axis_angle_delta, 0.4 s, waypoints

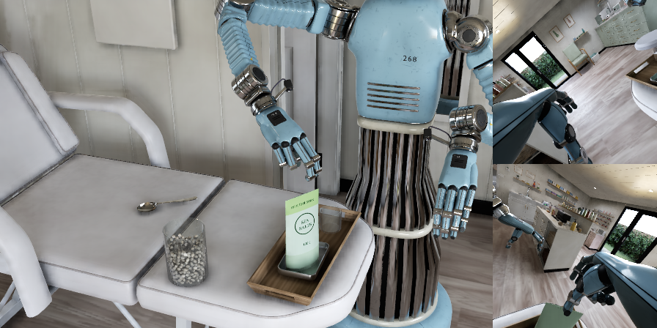R 565 -116 289, -17 19 -97, 70 72 1, 56, tips 16 53 128, 26 126 127, 7 126 127, -10 63 72, -21 61 63. L 514 211 184, 0 0 -100, -100 0 0, 108, tips 16 -23 126, 25 -155 127, 7 -155 127, -11 -156 122, -28 -156 103. Camera 1861 310 1002, -81 -36 -46, -39 92 -4

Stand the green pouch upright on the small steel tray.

right position: -4.6 -1.9 4.6; rotation: -0.02 0.84 0.55 0.3; gripper: 6.0; thumb: 0.0 -0.2 0.0; index: 0.0 0.2 0.0; middle: 0.0 0.2 0.0; ring: 0.0 0.0 0.0; little: 0.0 0.0 0.0
left position: 0.0 0.0 0.0; rotation: 0.36 -0.93 -0.02 0.1
